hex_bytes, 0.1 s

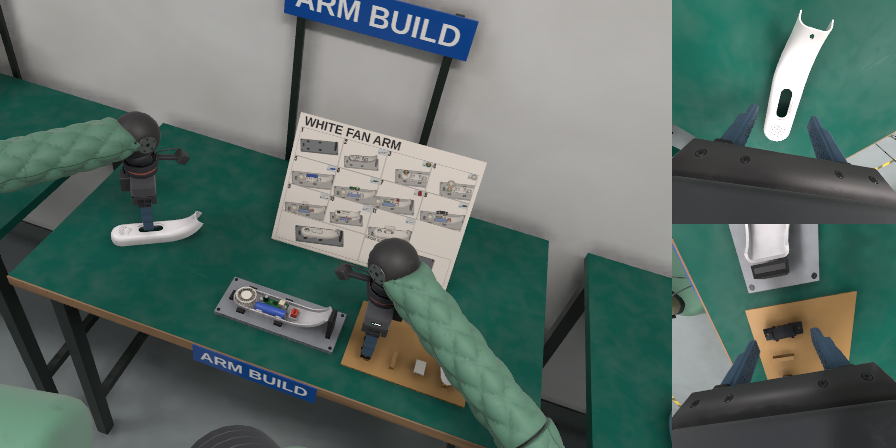R 189 908 639, 0 100 1, 25 -1 97, 72. L -301 891 903, 0 100 0, 26 0 -97, 70. Base. Camera 964, 9 69 72, 99 -13 0

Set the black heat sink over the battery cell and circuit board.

80980986481B7F07E45858008008008008008005E1800800800
